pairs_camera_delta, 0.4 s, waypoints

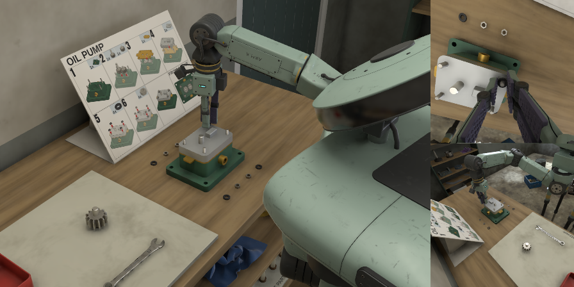R -20 -64 1381, -1 82 58, 29 -55 78, 16. Base. Camera 848, 1 -82 -57

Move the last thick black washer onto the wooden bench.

position x=-3 y=-19 z=-10 rotation rx=+0.1 ry=-1.5 rz=-1.0 grip=-16 | base forward=+0 left=+0 turn_left=+0.0
